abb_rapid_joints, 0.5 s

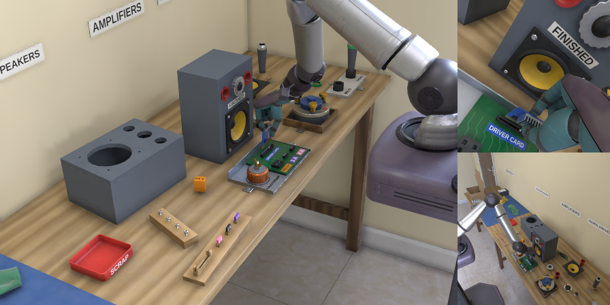R joints 2 58 -35 106 -63 -42 57, 530 -192 879, 0 0 -100, 100 0 0, 0, tips 15 36 124, 16 57 125, 7 45 62, -10 43 56, -22 41 51. Torso joints 770. Base. Camera -136 1123 1691, 45 -73 -51, -86 -50 -3
MoveAbsJ [2.1,58.1,-35.2,105.7,-62.8,-41.8,57.5], vmax, fine, tool0;
g_MoveTo 0.0;
Set_thumb [15.4,36.2,124.3];
Set_index [16.2,57.0,125.3];
Set_middle [6.7,44.9,62.3];
Set_ring [-10.1,43.3,55.7];
Set_little [-21.8,41.4,51.3];
Set_torso [769.9];
Set_base [0.0,0.0,0.0];

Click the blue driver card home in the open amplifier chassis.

MoveAbsJ [2.4,60.0,-34.3,105.3,-59.8,-41.5,56.7], vmax, fine, tool0;
Set_thumb [18.1,56.1,116.5];
Set_index [19.6,37.7,116.8];
Set_middle [6.7,44.9,62.2];
Set_ring [-10.4,42.8,55.7];
Set_little [-21.4,41.3,51.4];
Set_base [0.1,-0.2,0.0];
